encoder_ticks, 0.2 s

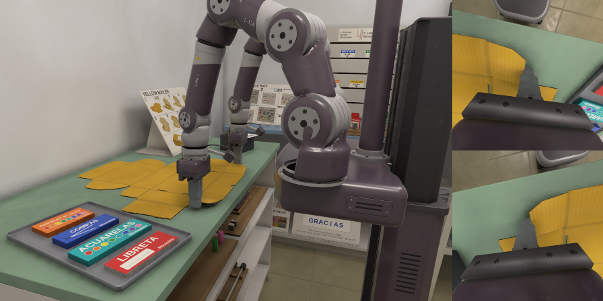R joints 22 20 31 111 0 17 -22, 356 -306 819, 0 0 -100, 0 100 0, 0. L joints -19 20 31 112 0 16 19, 354 87 819, 0 0 -100, 0 100 0, 0. Torso joints 648. Base. Camera 33 815 1161, 30 -92 -24, -95 -32 2
2293,2278,2406,3310,2046,2242,1803,0,1831,2275,2405,3326,2049,2235,2268,0,648,0,0,2048

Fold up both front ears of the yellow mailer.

2271,2235,2389,3335,2049,2278,1823,0,1810,2242,2381,3334,2053,2282,2284,0,648,0,0,2048
